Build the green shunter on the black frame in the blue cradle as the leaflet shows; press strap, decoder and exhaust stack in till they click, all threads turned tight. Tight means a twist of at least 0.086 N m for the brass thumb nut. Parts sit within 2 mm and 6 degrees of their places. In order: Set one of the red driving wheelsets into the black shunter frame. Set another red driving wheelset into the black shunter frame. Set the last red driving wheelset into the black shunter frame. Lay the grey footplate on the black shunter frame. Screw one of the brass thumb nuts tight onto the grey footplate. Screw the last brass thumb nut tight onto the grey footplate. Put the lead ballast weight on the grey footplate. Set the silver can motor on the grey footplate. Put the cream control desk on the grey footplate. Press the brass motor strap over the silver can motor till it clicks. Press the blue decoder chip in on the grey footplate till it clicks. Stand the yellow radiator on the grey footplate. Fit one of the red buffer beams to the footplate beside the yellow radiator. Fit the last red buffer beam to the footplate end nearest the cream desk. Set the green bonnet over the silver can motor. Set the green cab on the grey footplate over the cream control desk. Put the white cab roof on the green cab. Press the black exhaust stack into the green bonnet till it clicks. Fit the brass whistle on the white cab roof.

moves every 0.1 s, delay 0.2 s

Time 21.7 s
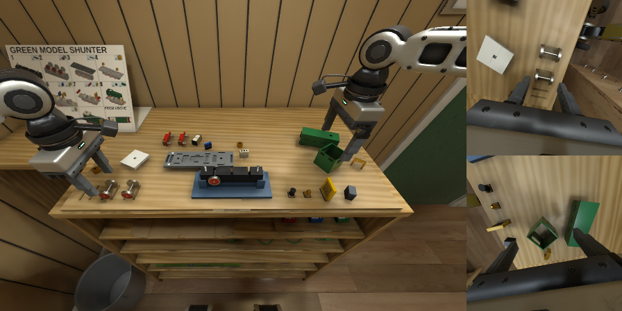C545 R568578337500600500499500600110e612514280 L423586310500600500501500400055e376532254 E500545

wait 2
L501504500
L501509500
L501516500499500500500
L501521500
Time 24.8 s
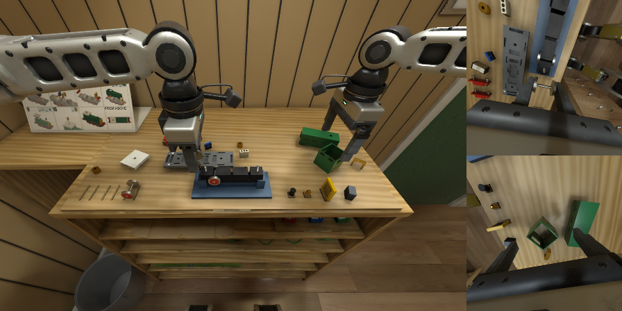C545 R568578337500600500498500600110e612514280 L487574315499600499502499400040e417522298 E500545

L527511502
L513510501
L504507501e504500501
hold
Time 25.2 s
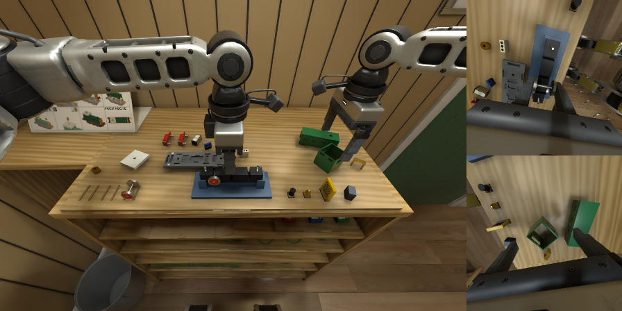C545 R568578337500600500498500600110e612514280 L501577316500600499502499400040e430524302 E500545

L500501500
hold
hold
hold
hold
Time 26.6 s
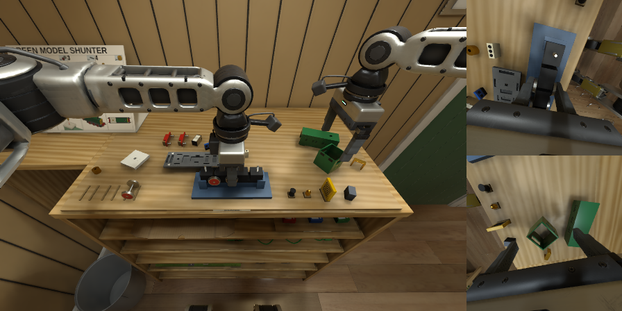C545 R568578337500600500499500600110e612514280 L501588316500600499501499400040e430529303 E500545

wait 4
L500501500500500500515
hold
hold
hold
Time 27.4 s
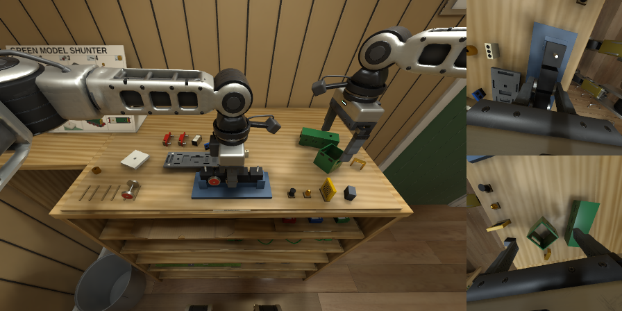C545 R568578337500600500499500600110e612514280 L501589316500600499501499400055e430530303 E500545

L500496500
L500488500
L499481500
L498478500
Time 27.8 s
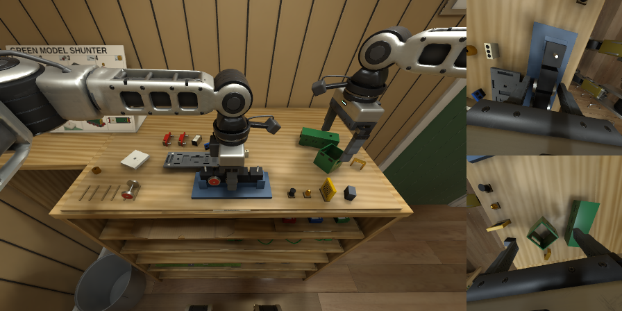C545 R568578337500600500498500600110e612514280 L501588316500600499501499400055e430529303 E500545

L489481499
L474488498e474492492
L458496497e459495486
L445502496
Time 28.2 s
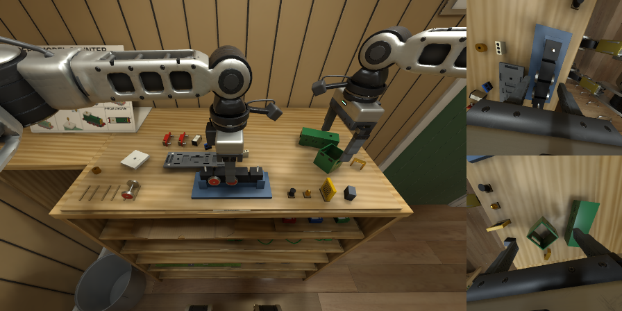C545 R568578337500600500498500600110e612515280 L497579315500600500501500400055e424525301 E500545

L438505495
L436508494500499500500
L436510495
L436511495
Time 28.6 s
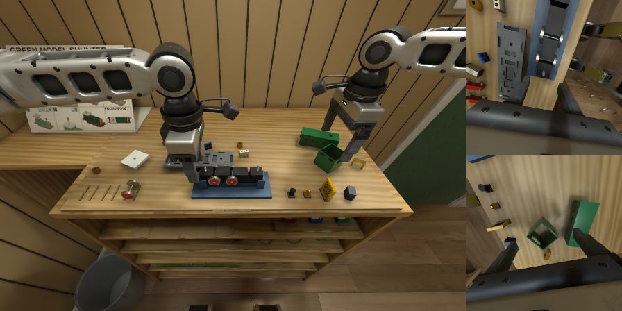C545 R568578337500600500498500600110e612514280 L473580313500600500501500400055e401527289 E500545

L440511495e461506456
L448509495e470503460
L461507497e480503470
L476504498
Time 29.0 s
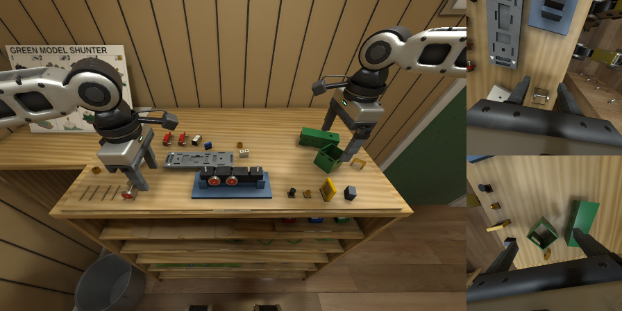C545 R568578337500600500498500600110e612514280 L447585311501600500501500400055e384530270 E500545

L489502499
L496501500
hold
hold
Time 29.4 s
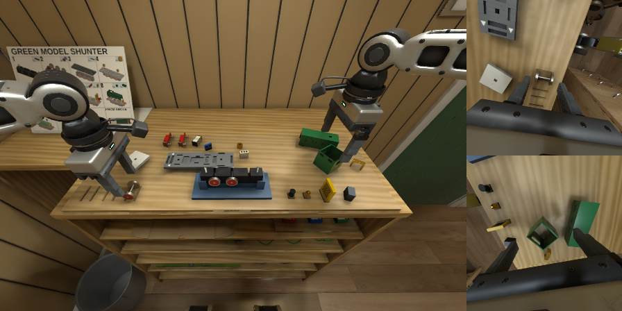C545 R568579337500600500499500600110e612515280 L437587310501600500501500400055e381531264 E500545

hold
hold
L501504500
L501509500501500501500
L500516500
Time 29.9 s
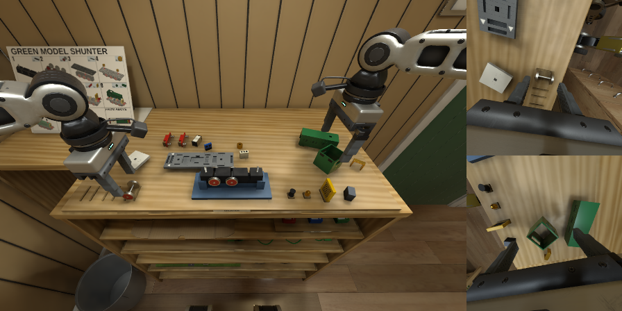C545 R568579337500600500498500600110e612515280 L437588310500600500501500400055e381532265 E500545

L500520500
L500517500
L500512500
hold
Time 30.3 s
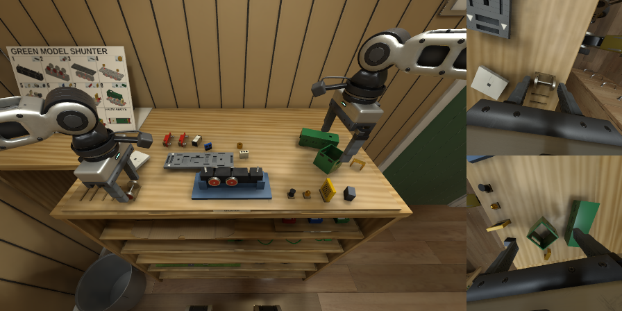C545 R568579337500600500498500600110e612515280 L437595310499600501501501400055e381534265 E500545

hold
L500500500
hold
L500500500500500500480
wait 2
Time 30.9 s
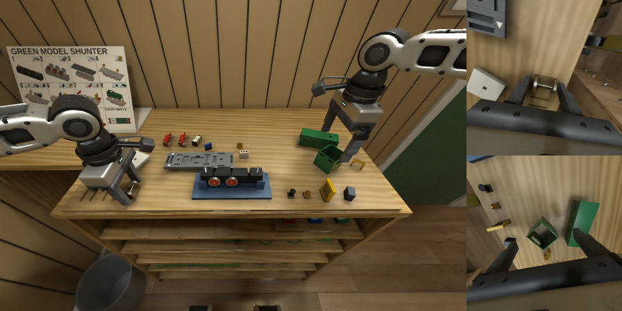C545 R568579337500600500498500600110e612515280 L437597310500600501501501400055e381534265 E500545

hold
L500499500
L500494500500500500494
L502489500
L512485501
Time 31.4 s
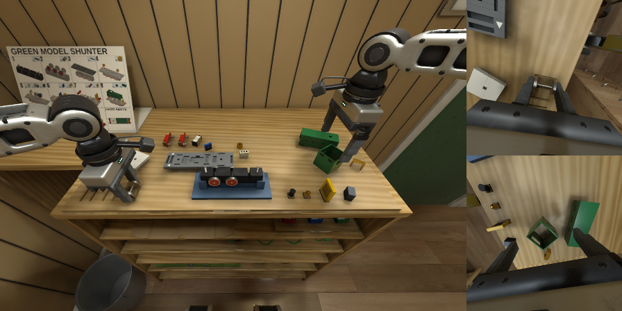C545 R568579337500600500498500600110e612515280 L437596310499600501501501400040e381534265 E500545

L524483502
L538478503e519489529
L549475504e527486537
L555473504e536486541
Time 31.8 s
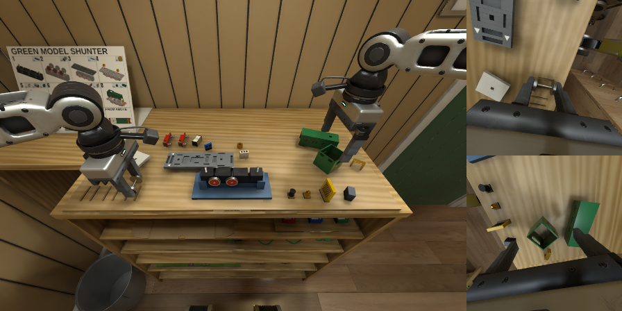C545 R568578337500600500499500600110e612515280 L445589310499600501502501400040e386531273 E500545

L558474504499500499500e541484539
L559477504
L559480504
L560484504
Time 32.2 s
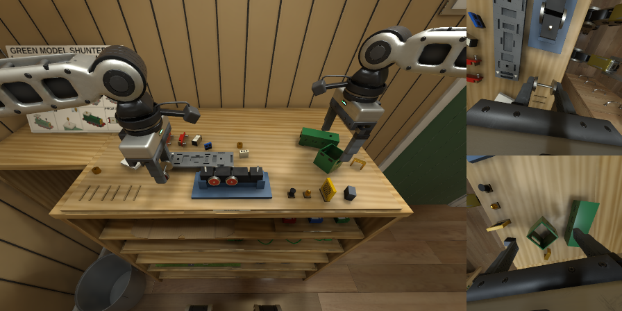C545 R568578337500600500498500600110e612514280 L469577313500600500502500400040e404524290 E500545

L561488504
L559495504e555493518
L553501504e549495512
L539505503
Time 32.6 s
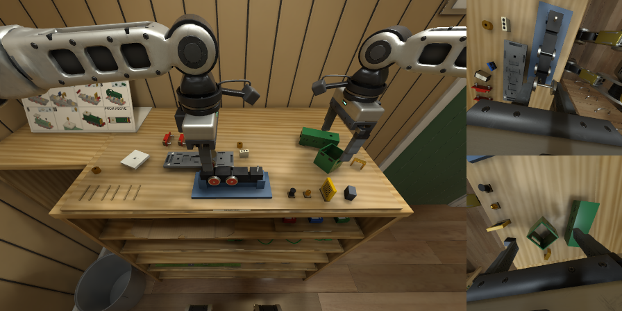C545 R568578337500600500498500600110e612514280 L495571314500600500502500400040e428520301 E500545

L525507502
L513507502
L506504501
L502502500
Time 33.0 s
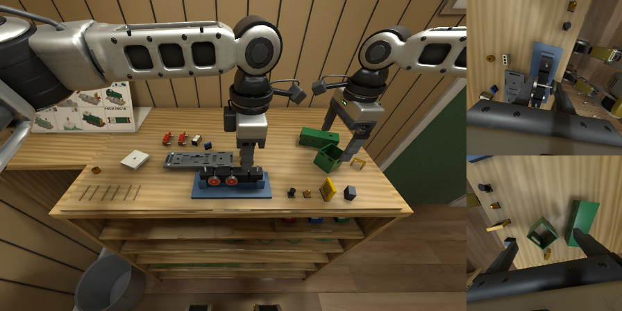C545 R568578337500600500498500600110e612514280 L510573316500600500502500400040e440521304 E500545

hold
hold
hold
hold
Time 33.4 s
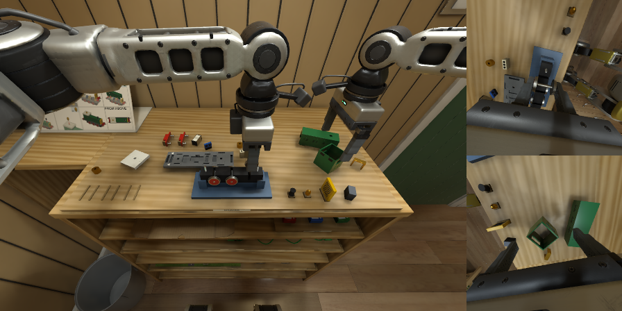C545 R568578337500600500498500600110e612514280 L511574316500600500501500400040e440521304 E500545

L499505500500501500500
L499511500
L499516501
L500518501
L500520500
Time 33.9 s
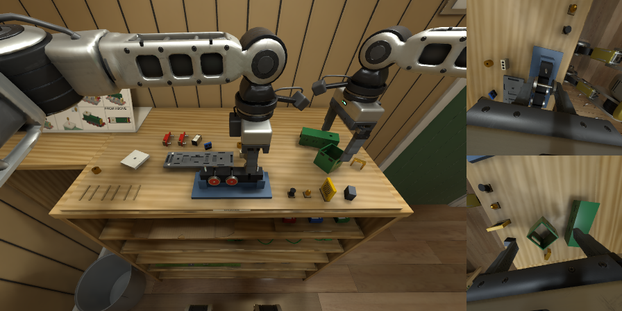C545 R568578337500600500499500600110e612514280 L511577316500600500501500400040e440523304 E500545

L500519500
L500516499
L500512500
L500508500
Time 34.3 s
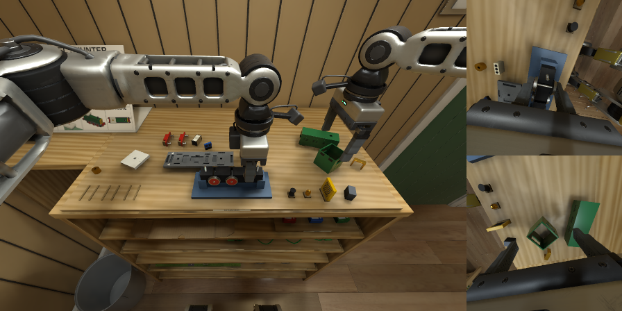C545 R568578337500600500499500600110e612514280 L511586316500600500501500400040e440528304 E500545

L500506500
hold
hold
hold
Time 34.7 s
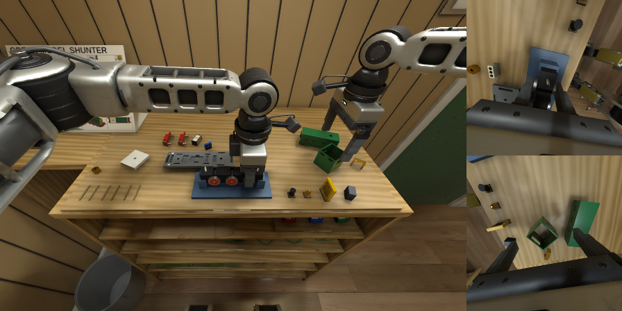C545 R568578337500600500499500600110e612514280 L511589316500600500501500400040e440529305 E500545

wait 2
R500500501500500500462 L500501500500500500510
hold
R500500500
L500500500
L500496500
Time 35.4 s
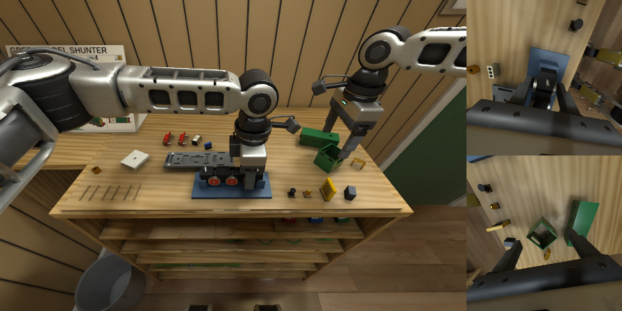C545 R568578337500600500498500600072e612514280 L511589316500600500501500400050e440529305 E500545

L500488500
L499481500e500486499
L498477500
R497498500 L489477501
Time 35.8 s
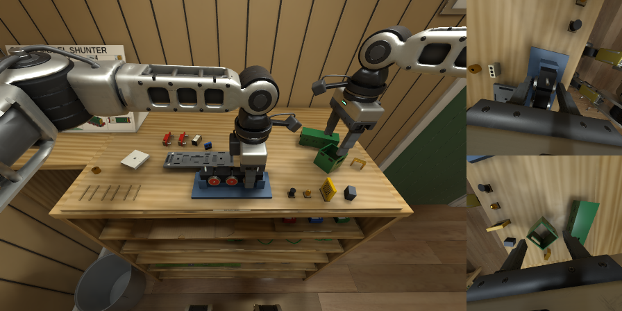C545 R568578337500600500498500600072e612514280 L511586316500600500501500400050e439526304 E500545

R491494500 L474480503
R478490500 L457486506
R462488500 L444492507
R449488500 L438498507
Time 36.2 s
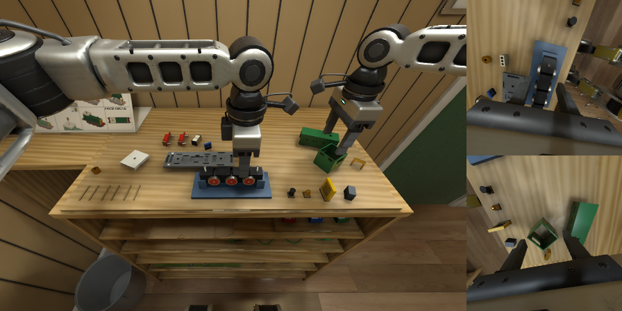C545 R565576337500600500499500600072e609513282 L503576317500600500501500400050e429522302 E500545

R441488500e465486524 L436503507e448503476
R438490500e459486524 L436506507e450503473
R437492500e456490523 L437508507e454506470
R437495500e454494521 L437510507e459509467
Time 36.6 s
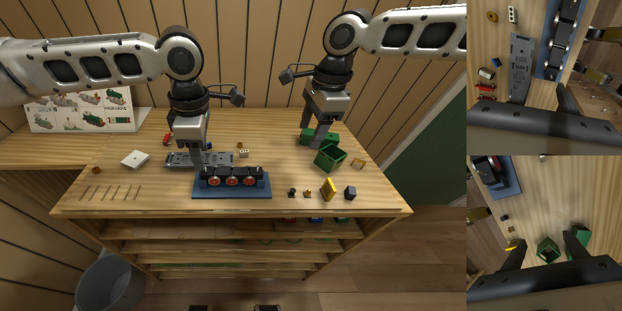C545 R542571336501600500498500600072e595508292 L476576320501600500501500400050e406524292 E500545

R437497501e451497518 L437512507e463509467
R437499500e448500516 L437513507e468509466
R437502500e446503512 L438513507e472508468
R437507500e444507509 L438513507500499501500e477507469
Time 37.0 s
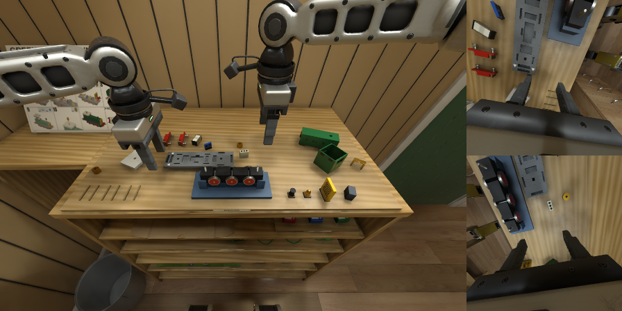C545 R514569336501600500499500600072e572506300 L448581322501600500501500400050e389528277 E500545

R439513500e443512506 L438515507e481507471
R446521500e449518503 L441515507e486506475
R458529500e459521501 L447513506
R474529501e473518500 L459510505
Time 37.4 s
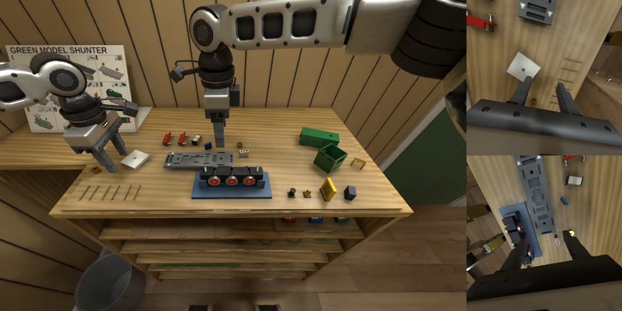C545 R487573335501600499499501600072e548512303 L421587325500600500502500400050e380531264 E500545

R489522501 L473507503
R497513501 L486504502
hold
hold
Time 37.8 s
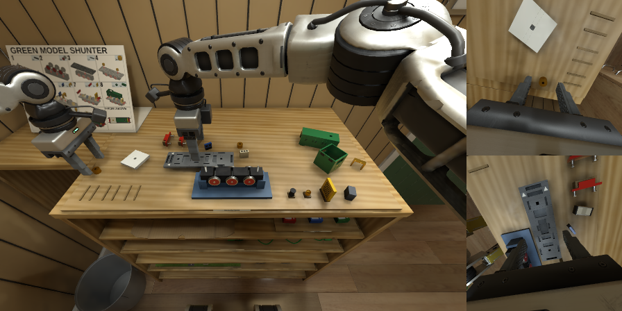C545 R477584335501600500499500600072e540518303 L405591327500600500501500400050e379532260 E500545

hold
hold
hold
R500505500
R499511500
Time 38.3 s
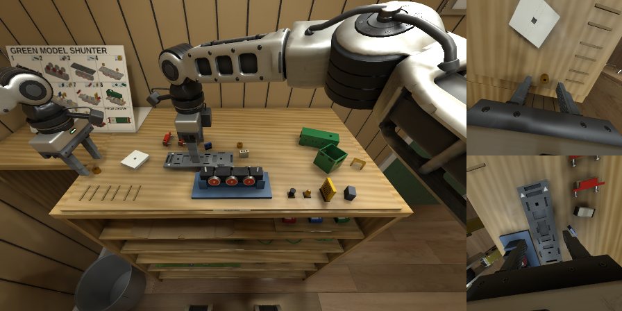C545 R477584335500600500499500600072e540518303 L405591327500600500501500400050e378532260 E500545

R499519500500500501500 L500500500
R499524500
R500520500
R500513500
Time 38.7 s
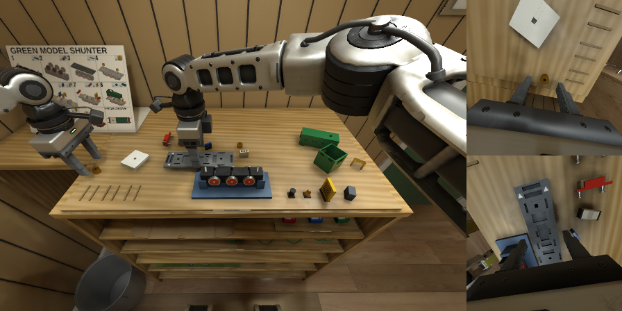C545 R477592335499600500499500600072e540522303 L405591327500600500501500400050e378532260 E500545

R500507500
hold
hold
R500500500501500500477
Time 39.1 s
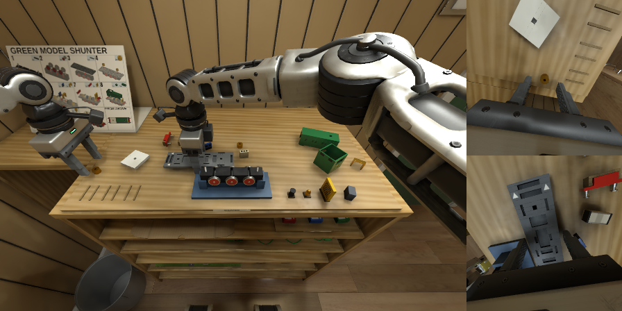C545 R477595335499600500499500600072e540524304 L405591327500600500501500400050e378532260 E500545

hold
hold
hold
R500496501500499500500
R501488501500498500500
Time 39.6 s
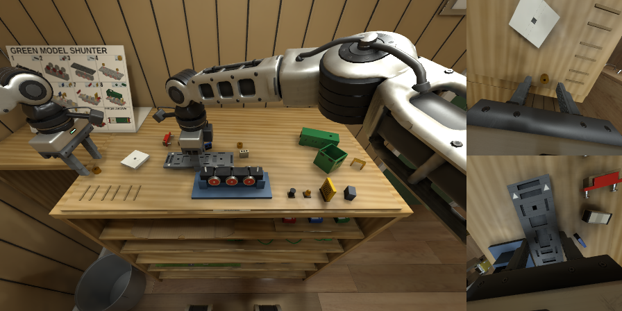C545 R477595335499600500499500600058e540524304 L405591327500600500501500400050e378532260 E500545

R501479499500488500500
R502473498500471500500e504486499
R503471497500458500500e506486499
R504472496500452500500e508487499
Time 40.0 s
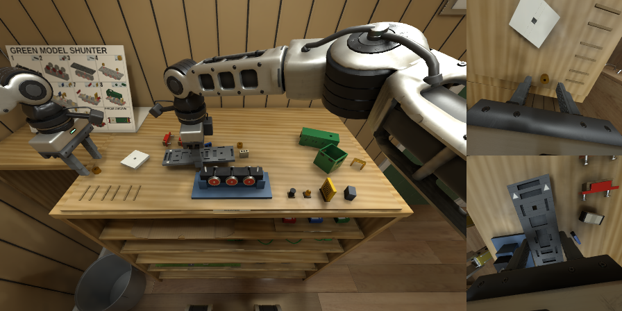C545 R477588335499600500477500597058e541520303 L405591327500600500501500400050e378532260 E500545

R505474495499450500500
R506476494499449500500
R508479494500449500500
R510481492500449500500e512492500
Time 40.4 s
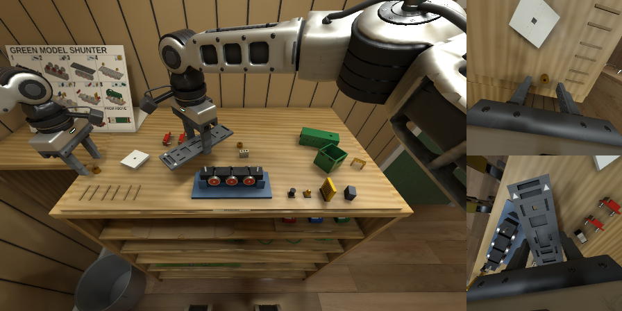C545 R480576333499600499417500555058e545516303 L405591327500600500501500400050e379532260 E500545

R511484491500449499500e514492499
R513487489500449499500e516495500
R515490487500449500500e519497501
R516494486500449500500e521500501
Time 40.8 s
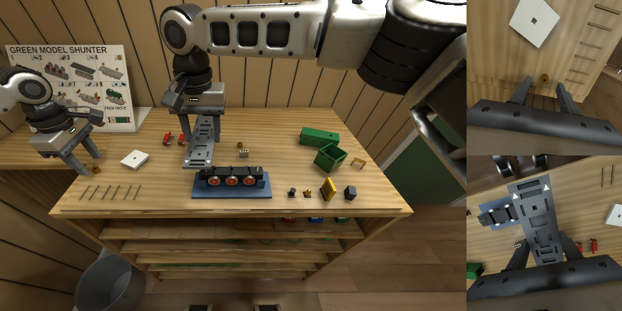C545 R485569329500600500402500481058e552513303 L405591327500600500501500400050e379532260 E500545

R517499486500449500500e522503501
R518504485499449500500e522506501
R519506485499451500500e523506500
R519508484500454499500
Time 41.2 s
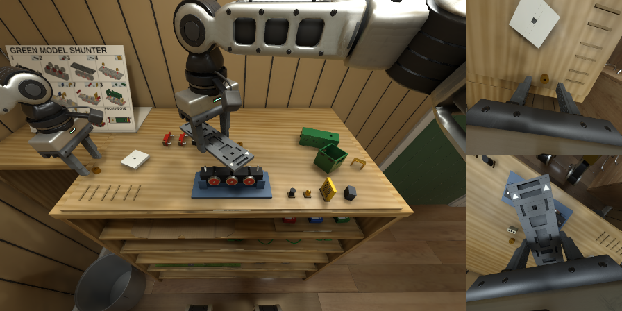C545 R492569323500600500443500418058e562514304 L405591327500600500501500400050e378532260 E500545

R517508485500462500500
R513507489500474500500
R509505493500486500500
R505503496
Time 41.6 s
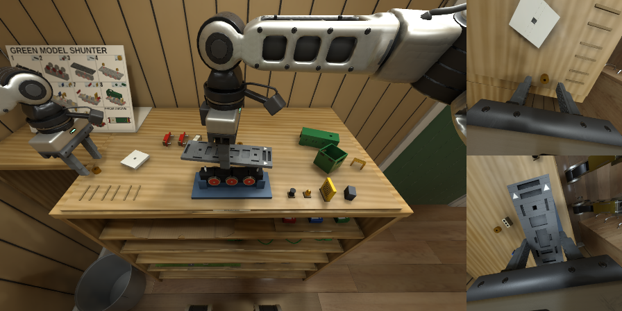C545 R499573317500600500496500400058e571518304 L405591327500600500501500400050e378532260 E500545

R502501497
hold
R500499500
hold
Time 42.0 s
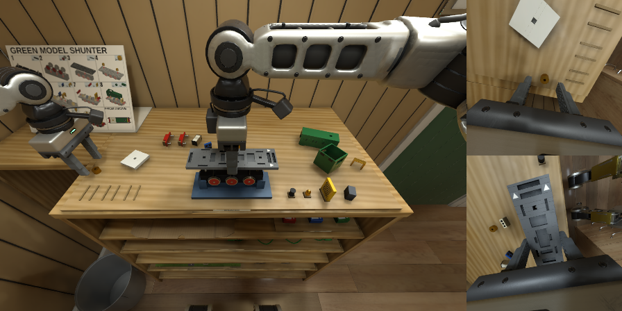C545 R501574316500600500501500400058e572518304 L405591327500600500501500400050e378532260 E500545

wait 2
R499504500500499500500 L501506500500500500483
R499510500499499499500 L501512500
R499515500 L501514499
R499516500 L500512499
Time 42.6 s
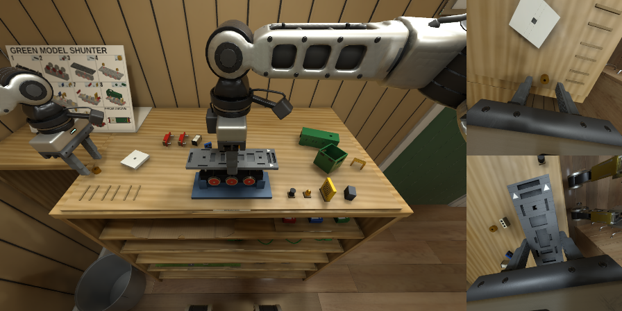C545 R501575316500600500501500400058e571520304 L405593327500600500501500400033e379533260 E500545

R500514500 L500507500
R500511500
R500507500 L500500500
R500504500
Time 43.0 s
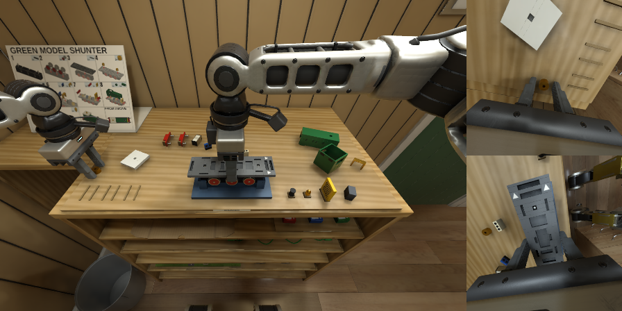C545 R501582316501600499501499400058e571523305 L405597327500600500501500400033e379534260 E500545

R500502500
hold
hold
hold
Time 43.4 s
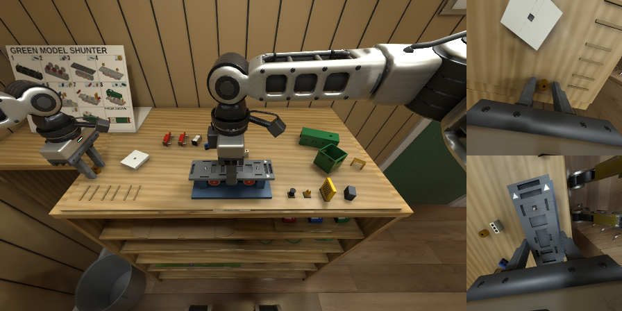C545 R500583316500600499501499400058e571524305 L405597327500600500501500400033e379534260 E500545

hold
R500501500500500500510 L500500500500500499476
R500501500500500500509
L500500500500500500500
hold
R500496500 L501497500
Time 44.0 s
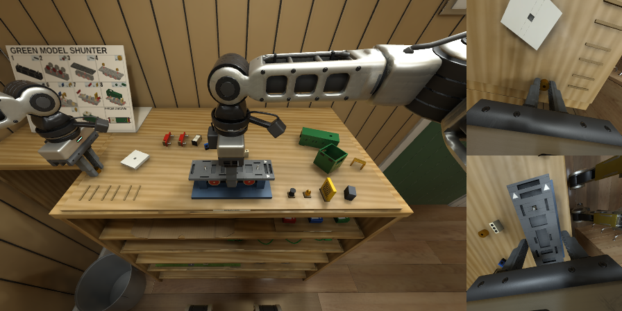C545 R500584316500600500501500400067e571524305 L405597327501600500501500400017e379534260 E500545

R500490500e499491499 L502493500
R502486499 L511488499500495500500
R507485499 L524484497500485500500
R519488498 L536482495500473500500
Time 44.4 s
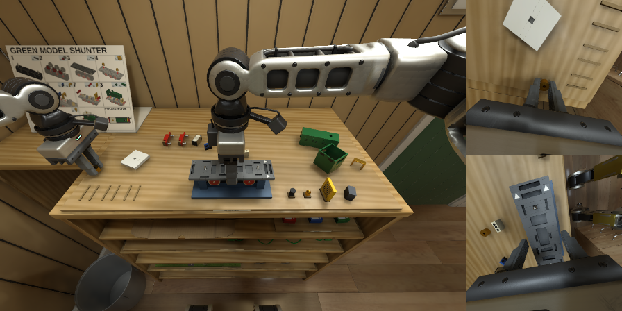C545 R501580316500600500501500400067e572521304 L407594327501600500504500400017e379533260 E500545

R534493497 L543480494499461500500
R547498495500503500500 L546480493499454500500e510491518
R555502494500507500500 L544482493500451500500e510490517
R559504493500510500500e553503472 L541484494500450500500e511492518
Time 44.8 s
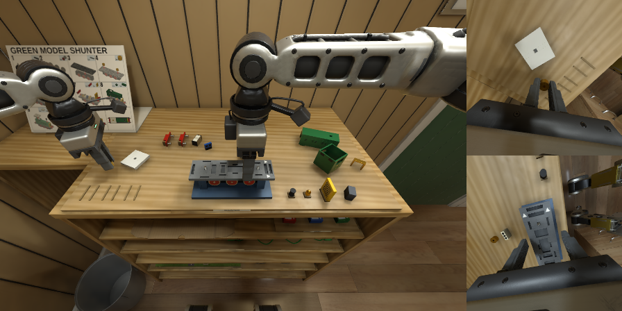C545 R514577315500600500500500400067e585520300 L425586324500600500555500416017e382531266 E500545

R560505493500512499500e552503467 L539485494500450499500e513492519
R560506493500514499500e548505463 L539486495500451499500
R561508493500514500500e545510458 L538488494499450500500
R560509494500512500500e541512455 L538488494499450500500
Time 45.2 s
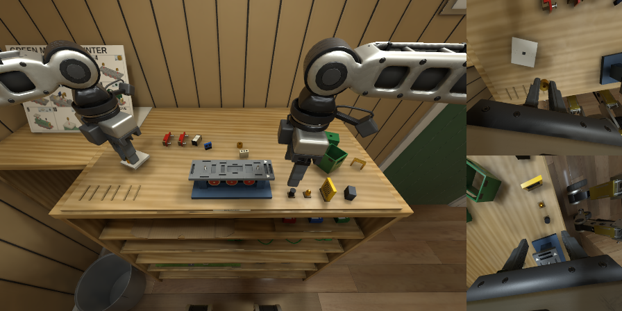C545 R541579312500600500482500402067e608522286 L442579322500600501597500475017e387527275 E500545

R559511493499510500500e534511454 L539488494500450500500
R553512494499507499500 L541489494500451500500
R543513495500503499500 L543489494500451500500
R529512497 L545490494500451499500
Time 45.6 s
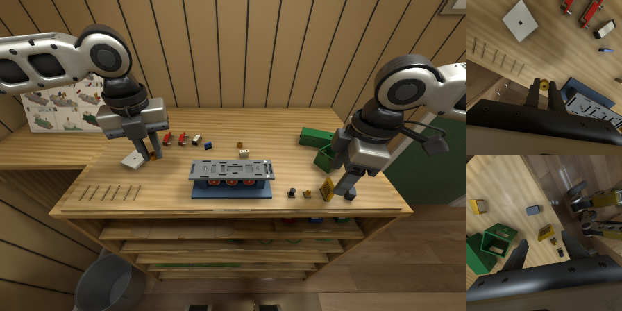C545 R566583310500600500467500406067e624527267 L459574319499600500588501547017e397522284 E500545

R515509498 L547492494501454499500
R505506500 L543495494500463500500e533487518
L533498495500476500500
L521500496500488499500
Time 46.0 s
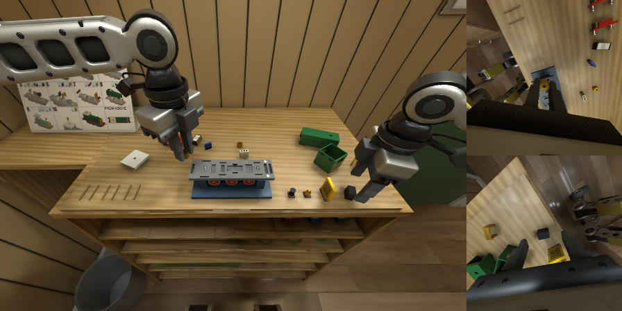C545 R574587309500600500467500406067e627530260 L479571317499600500541501591017e411517294 E500545

L510501498
R500499500 L504500500500499500500
hold
L500500500
